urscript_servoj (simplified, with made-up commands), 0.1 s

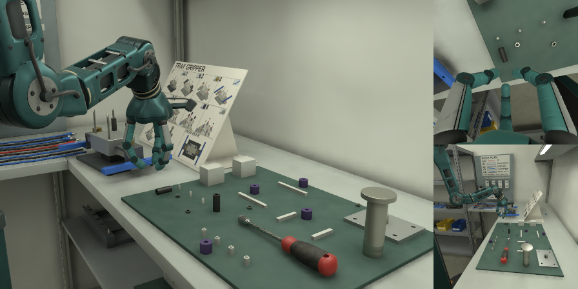R joints 13 1 106 10 -67 165, 442 -69 88, 0 0 -100, -100 -1 0, 28, tips 0 -22 152, 19 11 153, -19 11 152. Torso joints 845. Base. Camera -393 -400 361, 94 21 -26, 22 -98 0
servoj([0.2343, 0.0095, 1.8452, 0.1684, -1.1742, 2.8879])
rq_move(207)
set_thumb([0.000, -0.022, 0.152])
set_index([0.019, 0.011, 0.153])
set_middle([-0.019, 0.011, 0.152])
set_torso([0.845])
set_base([0.000, 0.000, 0.0000])

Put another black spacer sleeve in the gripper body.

servoj([0.2735, 0.0298, 1.8086, 0.2865, -1.1972, 2.7042])
set_index([0.019, 0.012, 0.152])
set_base([0.000, 0.000, -0.0005])
